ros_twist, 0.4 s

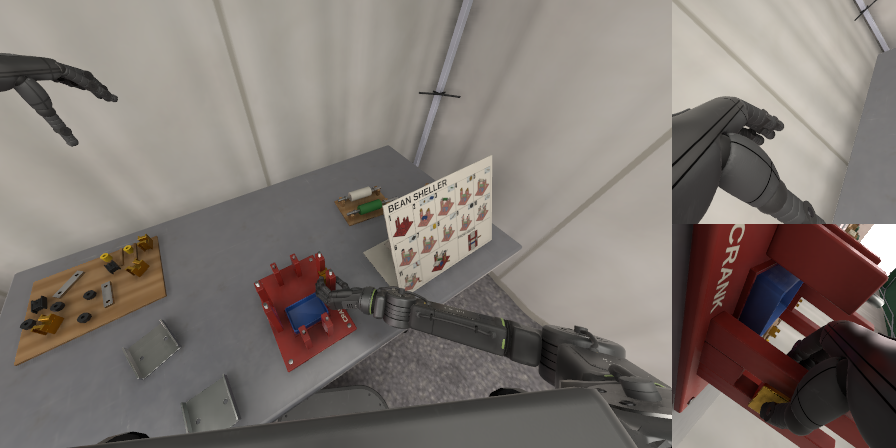R 412 -7 825, 88 43 -21, -46 89 -7, 21, tips 12 21 104, 18 54 105, 3 54 106, -10 49 102, -23 50 92. L 543 361 1228, 27 -10 -96, -90 32 -29, 81, tips 13 10 103, 18 -89 104, 3 -90 105, -11 -90 102, -24 -88 86. Base. Camera 130 -6 1405, 64 -6 -77, -9 -100 0

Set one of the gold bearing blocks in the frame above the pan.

right_twist: {linear: {x: 0.001, y: 0.002, z: -0.023}, angular: {x: 0.00, y: 0.00, z: 0.00}}
right_gripper: {position: 0.006}
right_thumb: {thumb_x: 0.000, thumb_y: 0.000, thumb_z: 0.000}
right_index: {index_x: 0.000, index_y: 0.000, index_z: 0.000}
right_middle: {middle_x: 0.000, middle_y: 0.000, middle_z: 0.000}
right_ring: {ring_x: 0.000, ring_y: 0.000, ring_z: 0.000}
right_little: {little_x: 0.000, little_y: 0.000, little_z: 0.000}
left_twist: {linear: {x: 0.000, y: 0.000, z: 0.000}, angular: {x: 0.00, y: 0.00, z: 0.00}}
left_gripper: {position: 0.081}
left_thumb: {thumb_x: 0.000, thumb_y: 0.000, thumb_z: 0.000}
left_index: {index_x: 0.000, index_y: 0.000, index_z: 0.000}
left_middle: {middle_x: 0.000, middle_y: 0.000, middle_z: 0.000}
left_ring: {ring_x: 0.000, ring_y: 0.000, ring_z: 0.000}
left_little: {little_x: 0.000, little_y: 0.000, little_z: 0.000}
cmd_vel: {linear: {x: 0.000, y: 0.000}, angular: {z: 0.000}}
